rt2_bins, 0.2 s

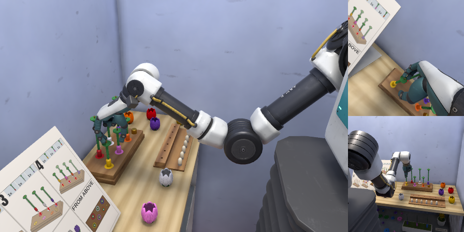R 602 -177 146, 0 -1 -100, 99 16 0, 39, tips 15 20 124, 24 74 126, 6 73 125, -10 41 66, -21 39 59. Base. Camera 292 452 597, 16 -86 -48, -98 -20 3

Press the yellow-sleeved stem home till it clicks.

0 126 127 120 128 128 137 151 128 128 128 128 128 128 128 128 128 128 128 128 128 128 128 128 128 128
